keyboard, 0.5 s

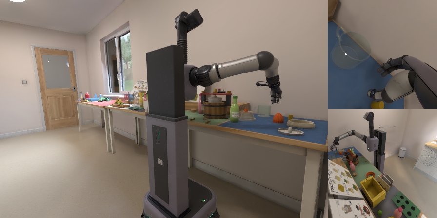R 760 133 1071, -1 100 0, 83 1 55, 39, tips 12 14 105, 20 65 106, 5 65 106, -9 34 55. Base. Camera 998, -1 15 99, 100 3 0

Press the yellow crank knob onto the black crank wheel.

> d49 f31 s59 e9
